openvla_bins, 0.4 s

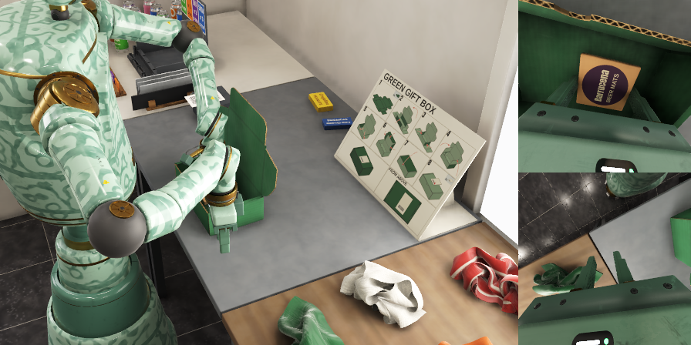R -78 148 1355, 1 80 60, -20 -58 78, 32. L -124 45 1755, 0 82 58, -43 -52 74, 88. Base. Camera 1903, -1 -81 -59

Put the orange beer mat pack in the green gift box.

128 128 128 128 128 128 74 127 128 129 128 129 127 230 128 128 128
